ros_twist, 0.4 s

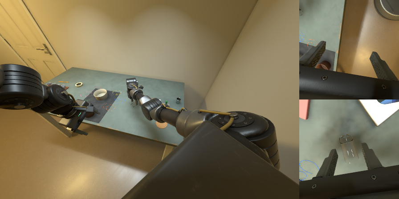R 690 -322 41, 0 0 -100, -99 -15 0, 52. L 497 10 269, 10 -23 -97, -55 80 -24, 97. Camera 115 -50 685, 57 -44 -70, -61 -79 0

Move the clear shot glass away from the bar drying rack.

right_twist: {linear: {x: 0.000, y: 0.000, z: -0.049}, angular: {x: 0.00, y: 0.00, z: 0.00}}
right_gripper: {position: 0.052}
left_twist: {linear: {x: 0.000, y: 0.000, z: 0.000}, angular: {x: 0.00, y: 0.00, z: 0.00}}
left_gripper: {position: 0.097}
